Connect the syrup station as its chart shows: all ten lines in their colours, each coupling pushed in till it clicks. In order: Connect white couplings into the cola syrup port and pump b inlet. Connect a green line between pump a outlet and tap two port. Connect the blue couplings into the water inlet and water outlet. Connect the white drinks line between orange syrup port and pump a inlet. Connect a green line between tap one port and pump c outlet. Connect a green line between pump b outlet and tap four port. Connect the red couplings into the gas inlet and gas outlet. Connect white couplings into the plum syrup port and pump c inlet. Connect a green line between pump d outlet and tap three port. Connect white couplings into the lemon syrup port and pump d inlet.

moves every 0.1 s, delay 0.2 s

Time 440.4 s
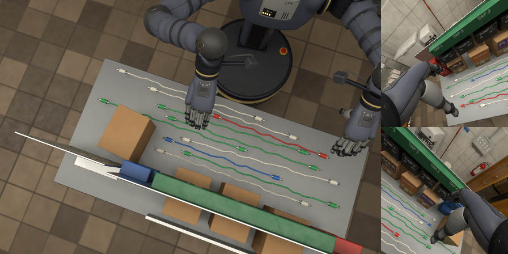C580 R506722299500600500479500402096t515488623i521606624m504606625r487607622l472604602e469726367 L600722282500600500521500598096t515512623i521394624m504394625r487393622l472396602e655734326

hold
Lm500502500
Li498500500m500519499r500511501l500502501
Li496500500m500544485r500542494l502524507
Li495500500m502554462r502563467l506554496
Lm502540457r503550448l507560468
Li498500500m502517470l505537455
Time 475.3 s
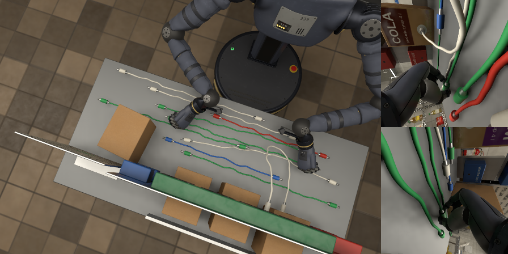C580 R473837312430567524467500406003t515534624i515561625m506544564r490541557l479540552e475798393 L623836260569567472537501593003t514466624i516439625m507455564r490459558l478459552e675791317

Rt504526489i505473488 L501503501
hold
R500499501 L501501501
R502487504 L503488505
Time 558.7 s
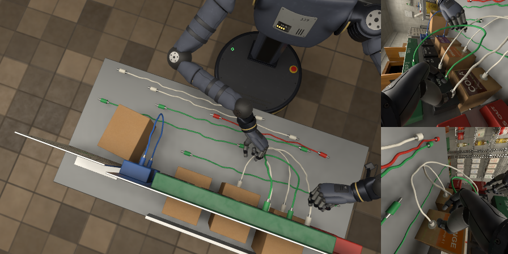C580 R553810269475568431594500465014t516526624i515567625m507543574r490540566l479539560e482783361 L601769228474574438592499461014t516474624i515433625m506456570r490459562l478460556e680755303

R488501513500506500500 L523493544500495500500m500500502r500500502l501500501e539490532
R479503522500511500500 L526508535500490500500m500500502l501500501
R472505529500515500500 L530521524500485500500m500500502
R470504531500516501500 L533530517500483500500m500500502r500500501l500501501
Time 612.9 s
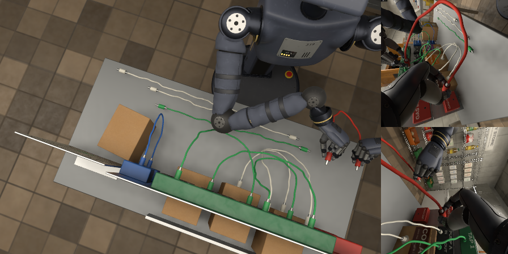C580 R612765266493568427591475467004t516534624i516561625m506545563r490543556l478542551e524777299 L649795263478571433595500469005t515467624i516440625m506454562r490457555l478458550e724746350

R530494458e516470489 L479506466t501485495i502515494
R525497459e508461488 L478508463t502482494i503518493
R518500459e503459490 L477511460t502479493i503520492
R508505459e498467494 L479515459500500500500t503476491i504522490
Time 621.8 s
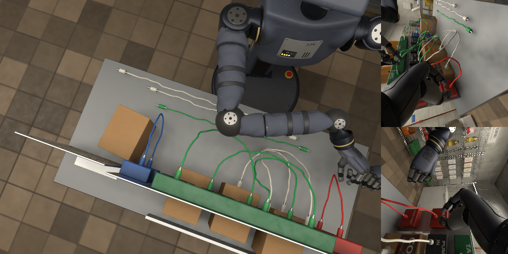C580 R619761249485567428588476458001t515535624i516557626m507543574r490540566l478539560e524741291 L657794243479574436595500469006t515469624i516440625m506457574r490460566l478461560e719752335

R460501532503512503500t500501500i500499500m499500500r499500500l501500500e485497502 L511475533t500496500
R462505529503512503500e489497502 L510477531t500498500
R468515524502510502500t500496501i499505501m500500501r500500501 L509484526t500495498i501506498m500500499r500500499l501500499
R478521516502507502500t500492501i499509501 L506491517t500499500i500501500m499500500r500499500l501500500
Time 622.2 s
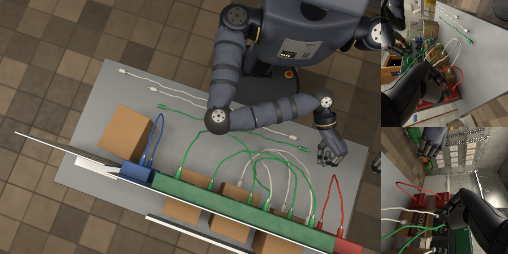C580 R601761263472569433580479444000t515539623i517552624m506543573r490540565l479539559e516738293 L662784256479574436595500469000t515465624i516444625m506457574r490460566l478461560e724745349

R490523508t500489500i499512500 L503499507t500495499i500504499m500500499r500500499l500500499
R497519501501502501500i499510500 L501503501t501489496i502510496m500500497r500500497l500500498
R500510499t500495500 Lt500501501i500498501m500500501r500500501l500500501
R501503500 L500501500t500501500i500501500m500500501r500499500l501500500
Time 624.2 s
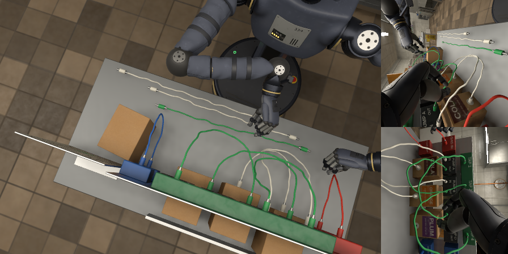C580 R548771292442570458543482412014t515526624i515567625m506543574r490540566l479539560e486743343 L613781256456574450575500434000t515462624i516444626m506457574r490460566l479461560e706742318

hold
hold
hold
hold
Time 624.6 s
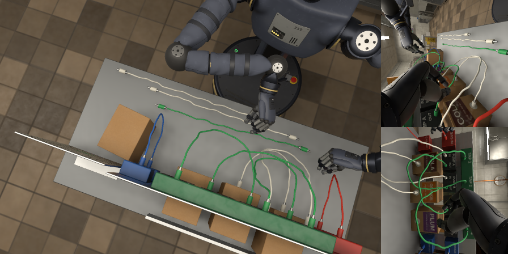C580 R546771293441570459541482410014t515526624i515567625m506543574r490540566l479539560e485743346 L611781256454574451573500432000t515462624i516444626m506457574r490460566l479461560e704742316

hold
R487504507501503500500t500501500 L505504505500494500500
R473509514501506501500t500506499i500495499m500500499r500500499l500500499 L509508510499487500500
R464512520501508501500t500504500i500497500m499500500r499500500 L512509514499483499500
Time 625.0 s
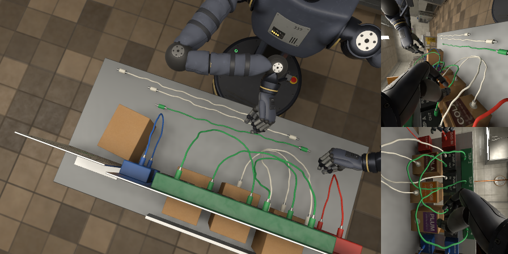C580 R547771293441570459541483411014t515526624i515567625m506543574r490540566l479539560e485743346 L611781257455574451574500432000t515462624i516444626m506457574r490460566l479461560e704742317

R461512521502508500500t500506499i501494499m500500499r500500499 L512509515499482499500
R461513520502508500500t501514496i502487496m500500497r500500497l500500498e474503526 L513510515499482500500
R461513518502509501500t500501500i500498500m500500501r500500501l500500501 L514511514498482500500
R463513516502509501500t500503499i500497499m500500501r500501500l501500500 L514511513498481500500
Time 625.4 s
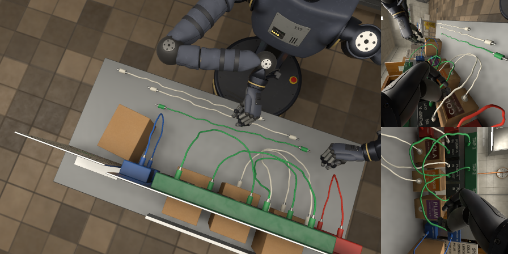C580 R533776301437570467532485407007t515531624i515563625m506543574r490540566l479539559e476746353 L616785261468574441587499451000t515462624i516444626m506457574r490460566l479461560e709736327

R465512514502508501500t499495502i499505502m500500502r500500502l500500501 L514511511499482500500
R472510510502506501500t500499500i500501500 L512510506499485499500
R479508506502504501500t501509497i501491497m500500498r500500498l500500499 L510509501500487499500
R483506504501504501500t500499501i499502501m500501500r500501500l501500500 L510509499500489500500
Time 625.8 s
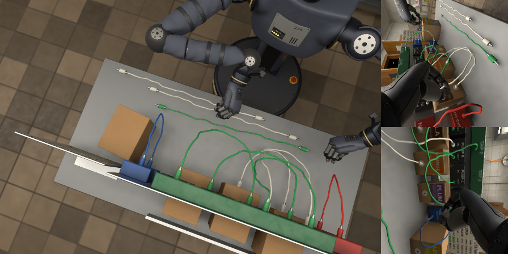C580 R517781308433570477520487403000t515536623i516558624m506543574r490540565l479539559e466748365 L623790266485573433597498476000t515462624i516444626m506457574r490460566l479461560e711727337

R481507506501504500500t500504499i500497499m500500499r500500499l501500499 L513511496499487500500
R477509508501505500500t499497502i499503502m500500501r500500501l500500501e490500520 L516514492499484500500
R474511510501506501500t500501500i500499500 L515517489499482500500
R472511510502506501500t501510497i502491497m500500498r500500498l500500498 L514520489499481499500
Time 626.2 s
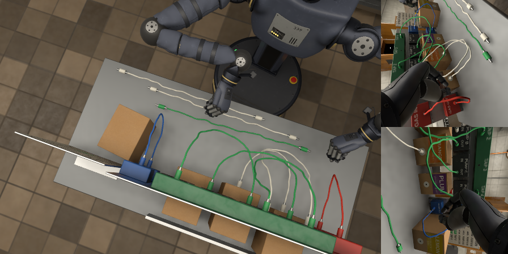C580 R508785311431570482514489402000t515538623i516557624m506544573r490541565l479539559e462750372 L628794266498572431600497495000t515462624i516444626m506457574r490460566l479461560e711724339

R471512511502506500500t500499501i500502501m500500501r500500501l501500500 L512522490498481499500
R471512512501507501500t501505499i501495499m500500499r500500499l500500499 L510523492498481500500
R472512514501507501500t499496502i499502502m500500502r500500502l500500502 L506523494498481500500
R473512515502506501500t500502500i500498500m500500501r500500501l500500501 L502523496499481499500
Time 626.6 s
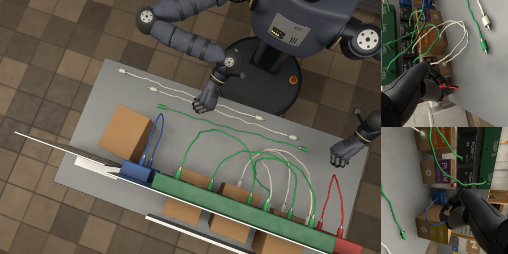C580 R496789316429570490506492400000t516541622i517554624m506544573r490540565l479539558e457751383 L635803261517571432598497522000t515462624i516444626m506457574r490460566l479461560e713738338

R473512516502506500500t500501500i499500500m500500497r500500497l500501498e493499527 L499523499499481499500
R473512517502506500500t500498501i500501501m499500500r499500500l501500500e494498527 L496522502499482499500
R473512518501507501500m500500501r500500501l500500501e494499527 L494518505498482500500
R473513520501508501500 L493515507498483500500
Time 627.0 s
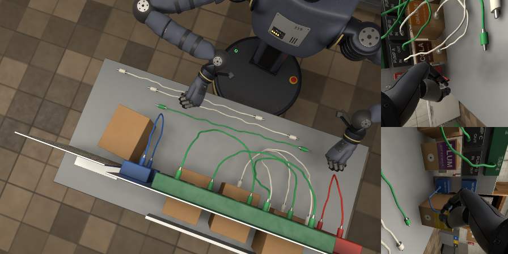C580 R484795323428570499496494400000t515540623i516554625m506543573r490540565l479539559e454752394 L637813260536570438588497548000t515462624i516444626m506457574r490460566l479461560e709743327

R469514523502509501500 L494510506499488499500
R464516527503510501500
R467515525502509501500 L498503504500495500500
R476511517501506501500 L495505508500489500500
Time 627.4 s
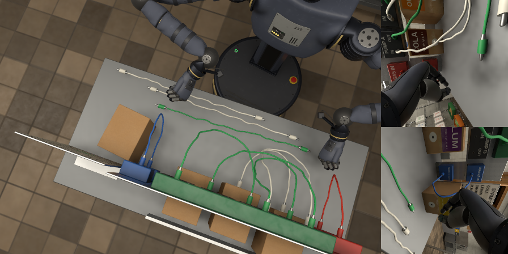C580 R472800332428569509485496401000t515538625i516556626m506543574r490540566l478539560e452752406 L635819262549569447574498567000t515462624i516444626m506457574r490460566l479461560e701747311

R484509510501504500500i500501500 L492507512500484500500e469508465
R486509506501504500500i499500500 L491507515499482499500
R487510506501504500500t500498500i499502500 L491504518499481499500
R487512508501503501500t500500499i500500499 L490501522499481499500
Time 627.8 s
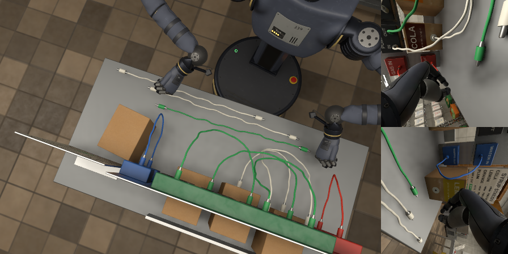C580 R460806340429568518475498403000t515538625i516556626m506543574r490540566l478539560e452752417 L634821266557569454564499577000t515462624i516444626m506457574r490460566l479461560e694749302

R489512507501503501500t500495500i500505500 L488499523499484499500
R492513504 L482500523500489500500e453503471
R495515503500501500500i499504500 L480500521501492500500e433476463
R496514502500501500500t500496500i499504500 L478496518500493499500e420464465
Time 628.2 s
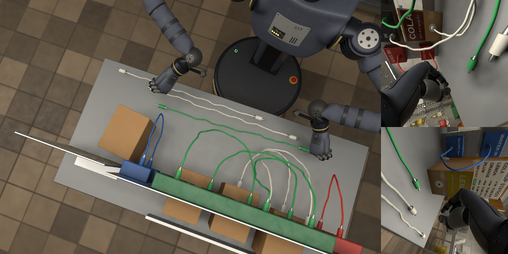C580 R455810343429567522470500405000t515537624i516556625m506544574r490540566l478539560e452753419 L630822274566568468544500590000t515462624i516444626m506457574r490460566l479461560e678756290

R497513501 L472494519e417468475
R499512501t500496500i500505500e500501496 L465496521500498499500e420480486
R501511500t500497500i500503500 L462499520e427491495
R501509499t500497500i500504500 L463501517e441498501
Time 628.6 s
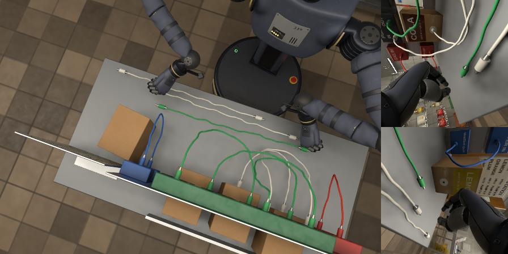C580 R453816344429567524468500405007t515531625i515563626m506544574r490540566l478539560e453755419 L620821284570567475534500594000t515462624i516444626m506457574r490460566l479461560e647745277

R500509500 L468502513e456500504
R500505500 L478502508e471501504
Rt500499500 L490501504
R501500500
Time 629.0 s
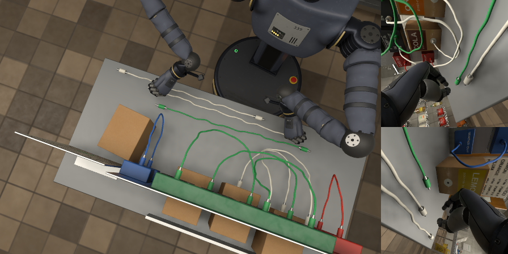C580 R453821344429567524468500405013t515527625i515567626m506544574r490540566l478539560e453756417 L605821291570567476533500594000t515462624i516444626m506457574r490460566l479461560e621743276

hold
hold
hold
hold
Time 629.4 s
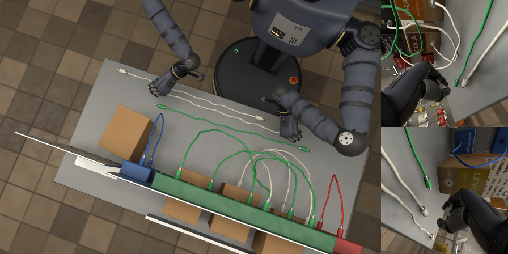C580 R453821344429567524468500405014t515527624i515567626m506544574r490540566l478539560e453756417 L602821292570567476533500594000t515462624i516444626m506457574r490460566l479461560e618743277

L500500499
hold
hold
hold
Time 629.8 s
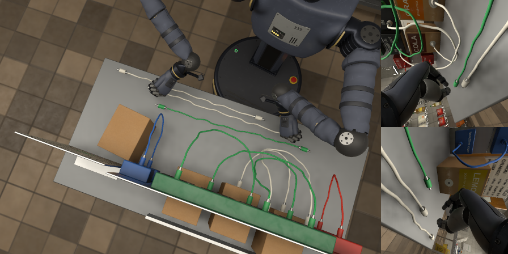C580 R453821344429567524468500405014t515527624i515567626m506544574r490540566l478539560e453756417 L602821292570567476533500594000t515462624i516444626m506457574r490460566l479461560e618743277

hold
Re502509506 L500500500
Re504516510
Re504517512
Re504515510
Re505515509
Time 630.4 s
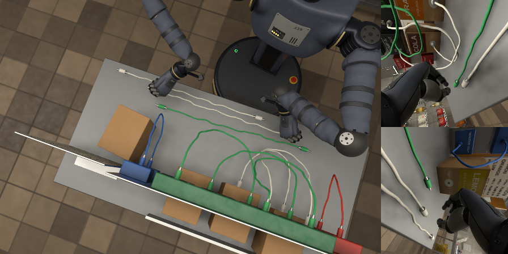C580 R453821344429567524468500405014t515527624i515567626m506544574r490540566l478539560e454760419 L602821292570567476533500594000t515462624i516444626m506457574r490460566l479461560e618743277

Re506516509
Re506516509
Re506516508
Re507517508
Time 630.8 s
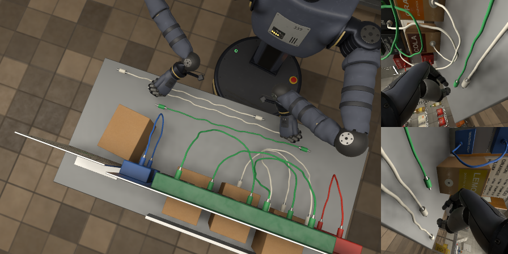C580 R453821344429567524468500405014t515527624i515567626m506544574r490540566l478539560e456766423 L602821292570567476533500594000t515462624i516444626m506457574r490460566l479461560e618743277

Re508518508
Re510519508
Re511520508
Re512521508
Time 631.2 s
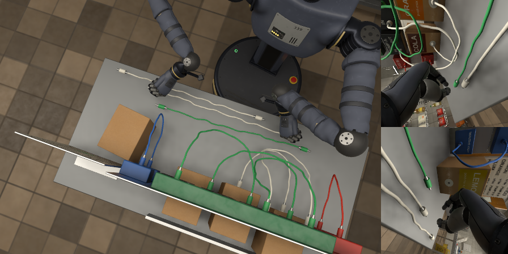C580 R453821344429567524468500405014t515527624i515567626m506544574r490540566l478539560e459774427 L602821292570567476533500594000t515462624i516444626m506457574r490460566l479461560e618743277

Re513522507
Re510516505
hold
hold
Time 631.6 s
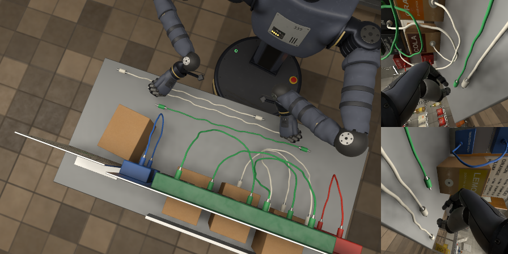C580 R453821344430567524468500405014t515527624i515567626m506544574r490540566l478539560e464783430 L602821292570567476533500594000t515462624i516444626m506457574r490460566l479461560e618743277

R500500500
hold
Lt500503500i500497500
Lt500507500i499494500
hold
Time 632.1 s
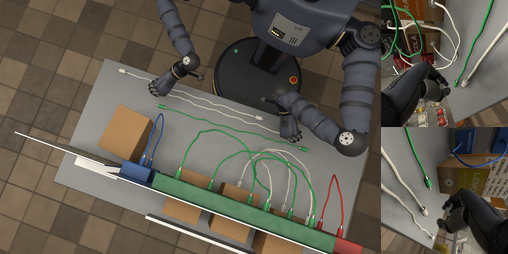C580 R453821344429567524468500405014t515527624i515567626m506544574r490540566l478539560e465784430 L602821292570567476533500594000t515462624i516444626m506457574r490460566l479461560e618743277

hold
Li500498500
hold
R500501500 L500501500t500502500i500497500
R499510502 L500510501t500503500i500496500e490502501
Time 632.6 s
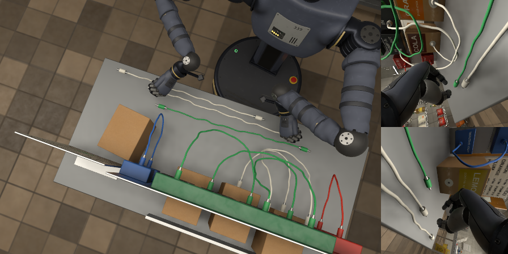C580 R453821344429567524468500405014t515527624i515567626m506544574r490540566l478539560e465784430 L602821292570567476533500594006t515469624i515439626m506457574r490460566l479461560e618743277

R498520503500501499500e501501503 L500520502e482505504
R497525503e505506503 L499525502499501500500t500503500i499496500e483512504
R498525502 L499526502e488516503
R500523501 L501523501
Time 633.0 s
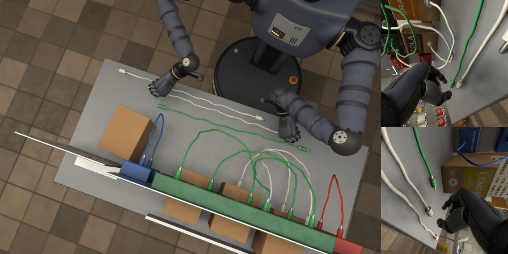C580 R452827345430567524467500405014t515526624i515567626m506544574r490540566l478539560e465785431 L602827293570567476533500594011t515472624i516435626m506457574r490460566l479461560e615744277

R500518500 L501518500
R500511500 L500511500
hold
L500500501
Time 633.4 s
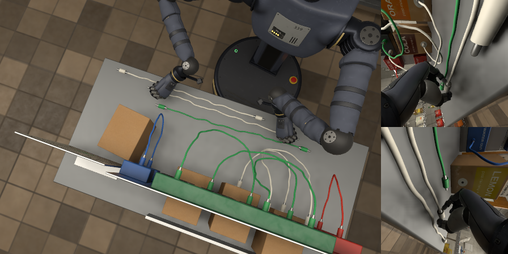C580 R452836345430567524467500405014t515526624i515567626m506544574r490540566l478539560e468788432 L602836293570567475534500594013t515473624i515433626m506457574r490460566l479461560e611751279

Rt501504500i500496500 Lt501497500i501504500
Rt500505500i500494500 Lt501495500i501505500
Rt500504499i500497499 Lt500498500i500503500
Rt501512497i501489497m500500498r500500498l501500498 Lt501490498i501512497m500500499r500500499l500500499
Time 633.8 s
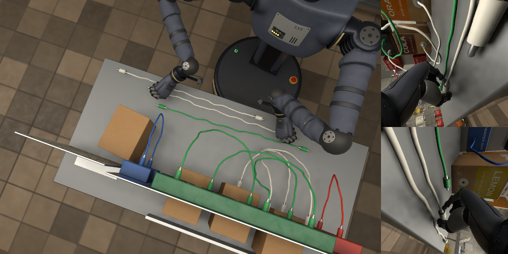C580 R452836345430567524467500405011t515528624i515566626m506544574r490540566l478539560e468788432 L602836293570567475534500594012t515472624i515434626m506457574r490460566l479461560e611751279

Rt500502499i500497499m499500500r499500500l501500500 Lt502480493i503521492m500500497r500500497l501500497
Rt500507498i501491498m500500499r500500499l500500499 Lt503477492i504523491
Rt502515496i503484495m500500497r500500497l500500498 Lt501487496i502513496m500500497r500500497l501499497
Rt502520494i503481493 Lt501495499i501505499m500500497r500500497l501500497
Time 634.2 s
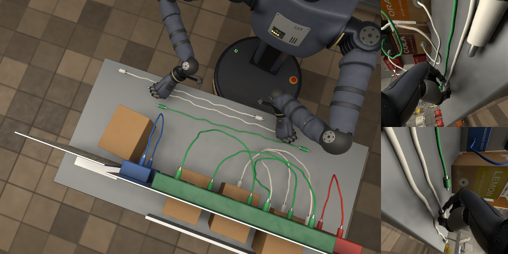C580 R452836345430567524467500405006t515532624i515562625m506544573r490540565l479539559e468788432 L602836293570567475534500594004t515467623i516440625m506457572r490460564l479461558e611751279

Rt502518494i503484494m500500497r500500497l501501497 Lt501496499i501504499m500500497r500500497l500500498
R501501500t501514496i502487496m500500497r500500497 L500501499t501497499i501503499m500500497r500500497l500500498
R501502500t501514495i502486495m500500497l501501498 L500503499t500495499i500504499m500500497
R500502500t502523491i503477491m500500497r500500497l500500498 Lt501490497i501508497m500500497r500499498l500499499
